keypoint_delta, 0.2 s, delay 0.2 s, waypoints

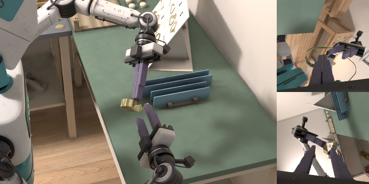R 42 939 1013, -22 6 97, -41 90 -15, 44. L 20 941 1101, -13 52 -84, 68 -57 -46, 1. Camera 1970, 2 64 77, 100 -3 0

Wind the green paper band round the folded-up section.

R495517513488507500510515499 L492491480473555547504553552
